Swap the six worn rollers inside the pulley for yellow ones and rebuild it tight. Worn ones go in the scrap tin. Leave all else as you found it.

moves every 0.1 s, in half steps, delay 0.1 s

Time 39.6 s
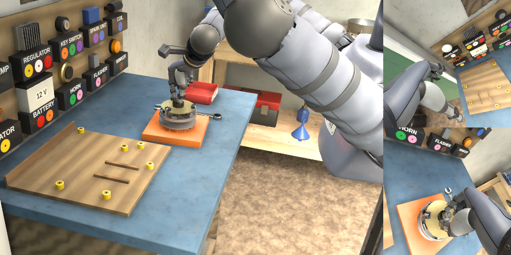C527 R494616515500600500453500588011t515530624i514569626m507544574r490540566l478539560e547544557 L468535451500600500600500492096t515512623i521394624m504394625r487393622l472396602e522533390

R538500550i500499500
R550498526t499500500
R538502496t492506499
R498500462t495507499
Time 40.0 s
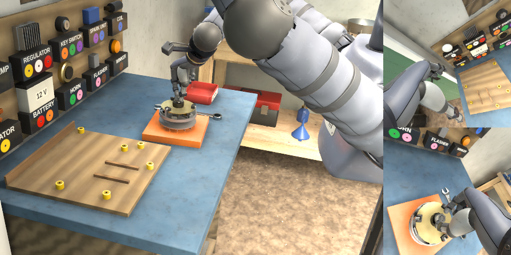C527 R497616521500600499453500588013t519525625i515563625m507544574r490540566l478539560e552544563 L468535450500600500600500492096t515512623i521394624m504394625r487393622l472396602e523533390

R464500452t499502500
R450500474
R464502504
R504500538i501496499e522498528
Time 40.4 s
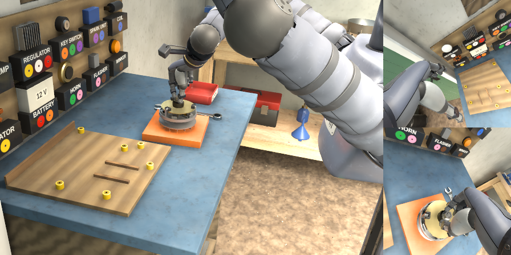C527 R494616515500600500453500588010t514531624i514569626m507544574r490540566l478539560e547544557 L468535451500600500600500492096t515512623i521394624m504394625r487393622l472396602e522533390

R538500550i500499500
R550498528
R538502498
R498502462t496507498
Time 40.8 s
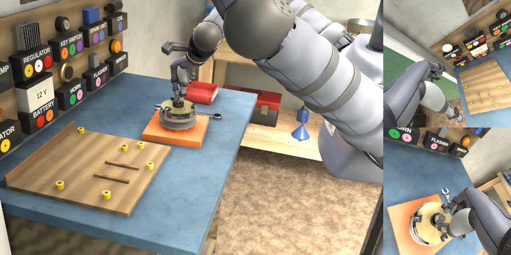C527 R497616521500600499453500588013t518525626i515563626m507544574r490540566l478539560e552544563 L468535450500600500600500492096t515512623i521394624m504394625r487393622l472396602e523533390

R464500450t499502500
R450500472
R464502498t501499500
R504502518i501496499e512496514
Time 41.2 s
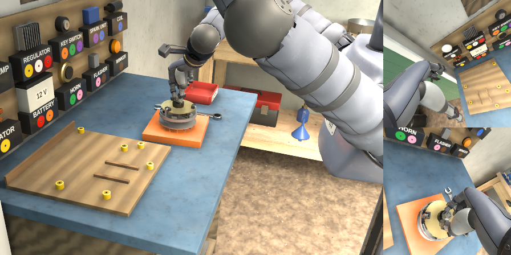C527 R494616515500600500453500588010t514531624i514569627m507544574r490540566l478539560e547544557 L469535451500600500600500492096t515512623i521394624m504394625r487393622l472396602e522533390

R530500524i500499500
R524498514
hold
Ri500500499
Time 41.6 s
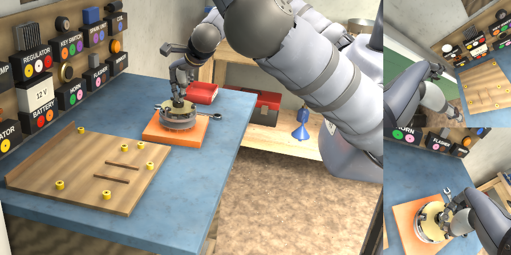C527 R495616518500600499453500588009t516529624i515563626m507544574r490540566l478539560e549544560 L469535451500600500600500492096t515512623i521394624m504394625r487393622l472396602e523533390

hold
Rt500502500
R502500502
Rt501507499i501494499m500500499r500500499l501500499
